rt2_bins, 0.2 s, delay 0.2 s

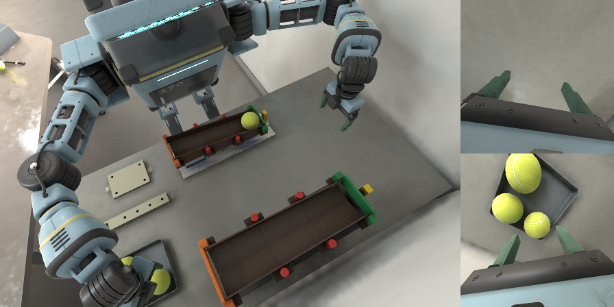R 664 -337 95, 0 2 -100, -70 72 1, 74. L 470 405 111, -1 0 -100, 100 0 -1, 104. Base. Camera 764 -93 794, -44 15 -89, 45 89 -7

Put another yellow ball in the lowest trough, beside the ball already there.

0 128 128 112 128 128 128 84 128 128 128 128 128 128 15 128 128 128
